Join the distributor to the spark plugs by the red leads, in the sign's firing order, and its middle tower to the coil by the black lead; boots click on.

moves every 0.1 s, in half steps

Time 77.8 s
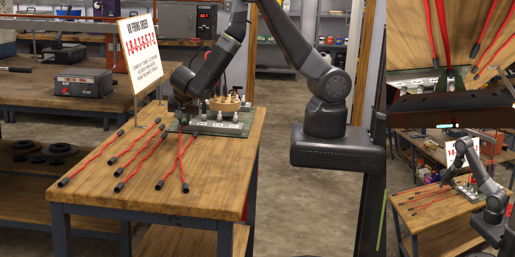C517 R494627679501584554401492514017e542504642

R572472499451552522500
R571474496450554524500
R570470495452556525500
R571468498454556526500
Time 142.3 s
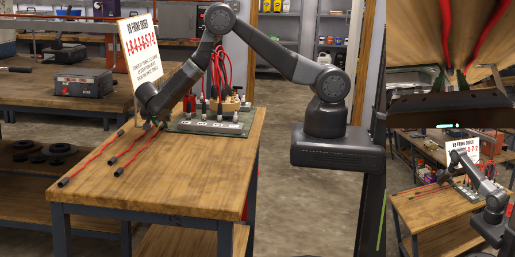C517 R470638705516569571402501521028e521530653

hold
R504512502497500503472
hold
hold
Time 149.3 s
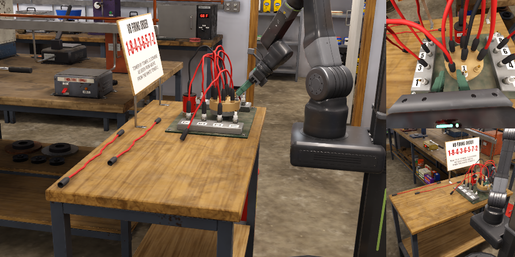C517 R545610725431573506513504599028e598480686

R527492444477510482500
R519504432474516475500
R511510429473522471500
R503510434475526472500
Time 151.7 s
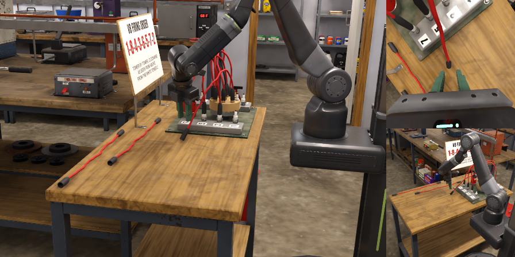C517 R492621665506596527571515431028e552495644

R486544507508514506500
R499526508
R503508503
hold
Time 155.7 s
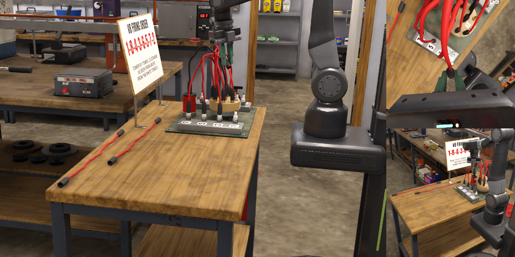C517 R533573696512599501584489554018e600475658

R547442592486430498500
R539450602486432503500
R531456609486434507500
R519466617488436512500
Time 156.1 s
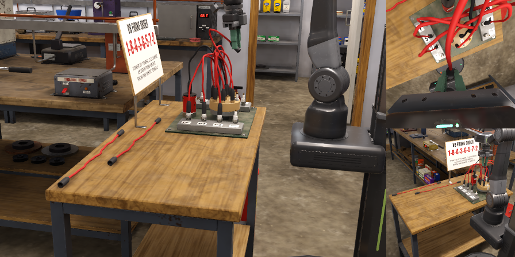C517 R541563715511599496551498586018e602475662

R508474621488438517500
R495486622490442524500
R486496623493446532500
R476506620496448535500
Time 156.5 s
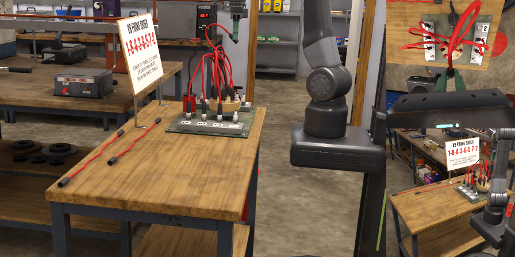C517 R541558744495599488502512599018e594479676

R471514618499450539500
R464528613499454539500
R461540605499456539500
R454558591497456536500
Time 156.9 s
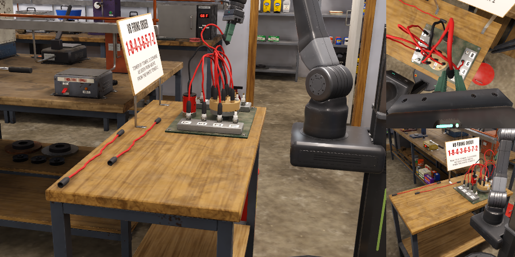C517 R535563767476595481467511594018e586488698

R450572576495456533500
R447586556491456531500
R447596536487456529500
R450604515484458526500
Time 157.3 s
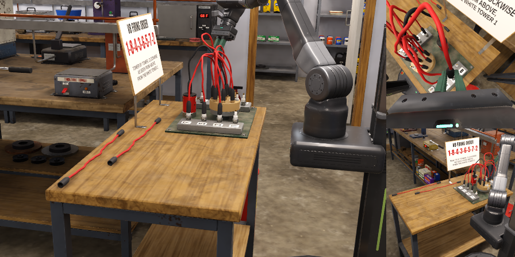C517 R522582783462584462433503574018e577507721

R452608499482462521500
R458606486483466519500
R464600478484470517500
R475580476488482512500
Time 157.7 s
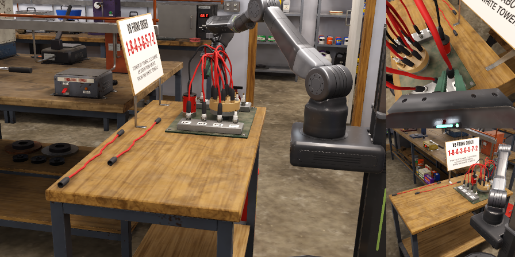C517 R512606782464573441415501553018e567529735

R484556478495492507500
R493524486498496504500
R499506493
hold
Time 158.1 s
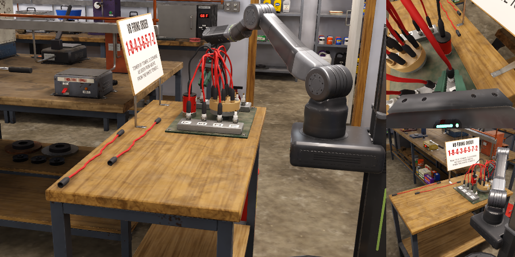C517 R510614779464569437413499549018e565534737

hold
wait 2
R502498496
R502496494
hold
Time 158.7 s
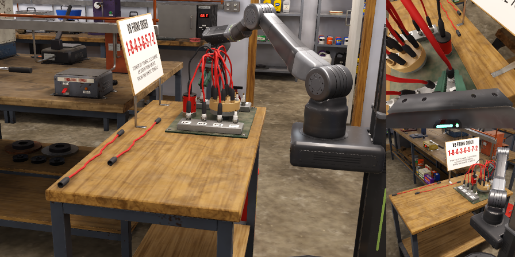C517 R510613779464570437413499549018e565534736

hold
hold
hold
R501498498
R501504498
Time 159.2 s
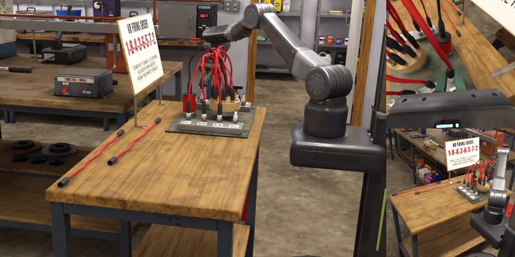C517 R510613779465570438413499549018e565534736

R501516498
R501526498499500502500
R501530498
R502532496
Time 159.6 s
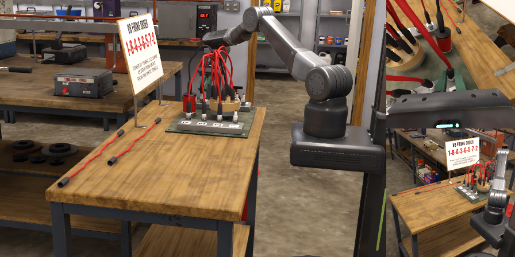C517 R510619779464569437413499549018e564537738

R502530496
R501528498
R501524498
hold
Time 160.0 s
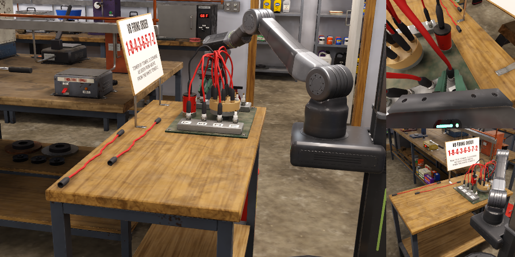C517 R510622779464568436413498548018e564539739

hold
R501504498
R501496498
R502492496
hold
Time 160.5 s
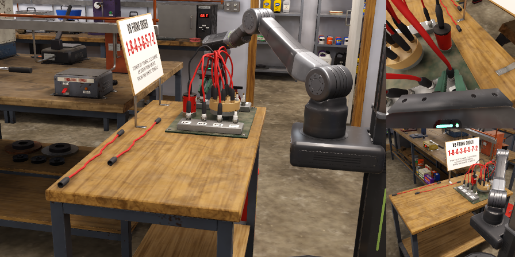C517 R510622779464569437413499549018e564538738

hold
R501492498499500502511
hold
hold
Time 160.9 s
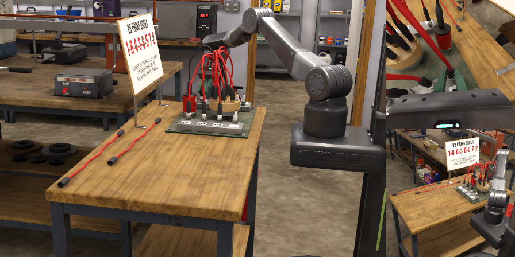C517 R510621779464569437413498549029e564538738

hold
hold
hold
hold
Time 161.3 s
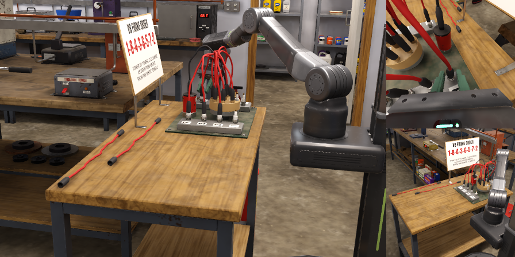C517 R510621779464569437413499549029e564538738

R510478513501500498500
R519452528502502494500
R522422529507506490500
R521398522510510482500
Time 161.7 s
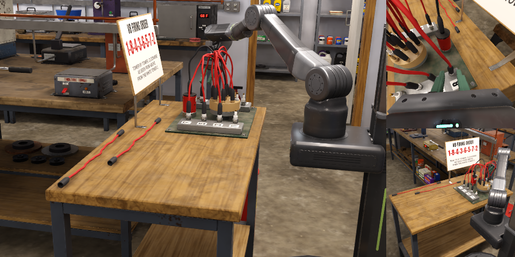C517 R514609784466573440414502551029e566535738

R517384507513516475500
R509382495515520471500
R501384477515524470500
R493390462514526469500
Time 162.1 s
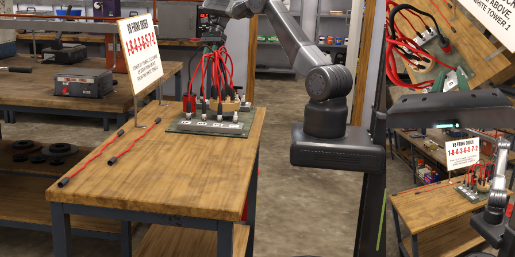C517 R515584782475585454426513566029e568518727

R481398444514530469500
R469412430511532470500
R459430414507532473500
R454448406505534474500
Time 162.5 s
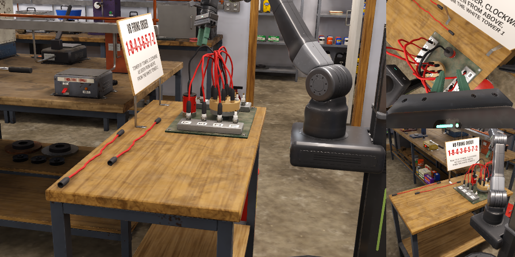C517 R508567769483592465445521581029e567504710

R449462397504534476500
R448474394503536477500
R448486393501538478500
R450494389497538481500
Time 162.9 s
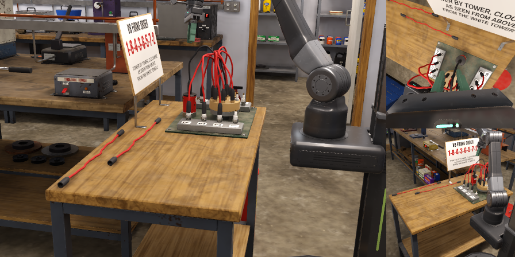C517 R497562746491595470474527593029e564496695

R451504387495542481500
R452512385494544480500
R451522387491548481500
R453528388491552481500
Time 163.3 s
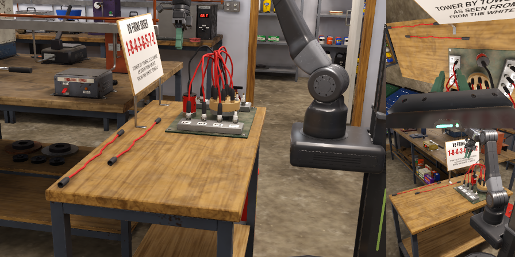C517 R484566719496595468516532593029e561494683

R456534390487554479500
R456540390485554478500
R455546393484554478500
R452548394484554478500
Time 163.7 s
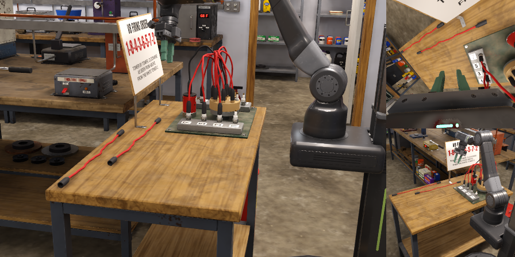C517 R474575695497591459557535575029e555495676

R453550397484552478500
R452550399482550477500
R450552400481548479500
R450552400482544481500
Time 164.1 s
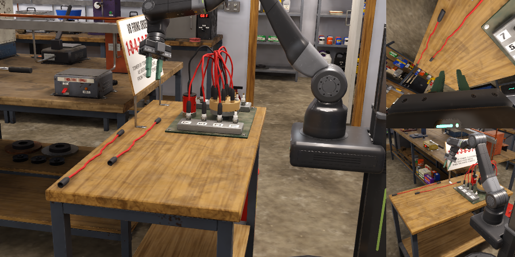C517 R463587672496586449585530544029e547500670

R450552400484540482500
R449554402484538482500
R449556402483536484500
R452556401482534486500
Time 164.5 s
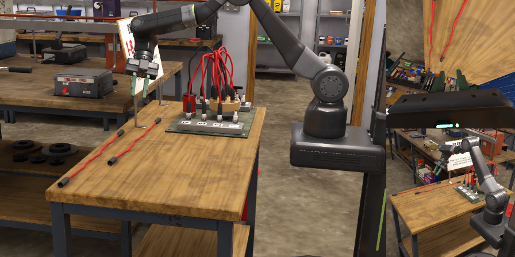C517 R452599650492580441597520515029e538507664

R453554401484532487500
R455556402485532485500
R458560401484530487500
R462564403484528487500
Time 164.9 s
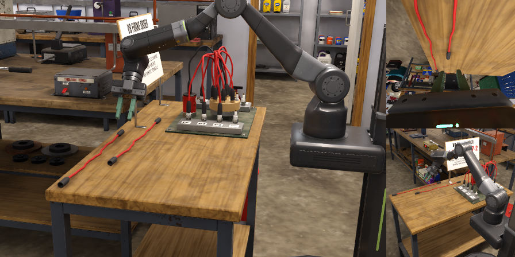C517 R442612628487574434599509491029e530517655

R467568410486526487500
R475570422487522490500
R484562445492514494500
R491550470496506498500
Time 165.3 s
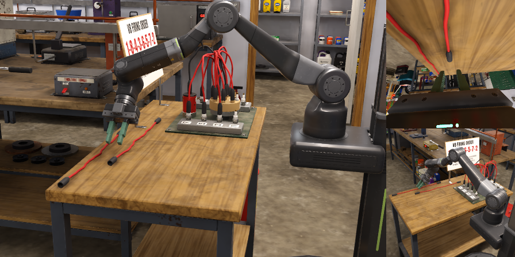C517 R437627612484571431597500477029e523527648

R496528489
hold
hold
R503496503500500500500
hold
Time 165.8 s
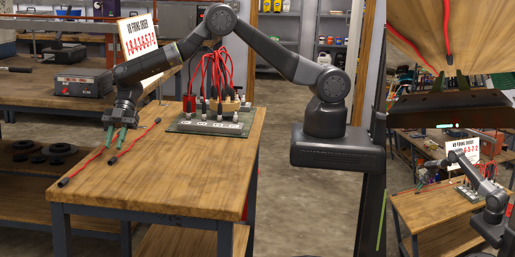C517 R437629612483570431597500477029e521530647

R502510496
R498530488
R497544486497500501500
R500544491
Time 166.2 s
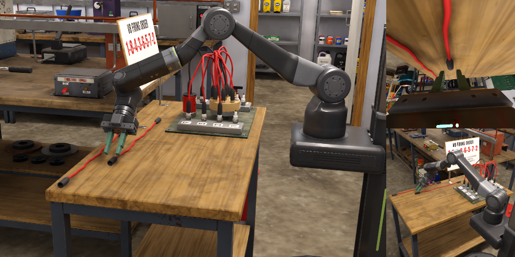C517 R436635610483570430597500477029e519534646

R503534499
hold
R502500501
hold
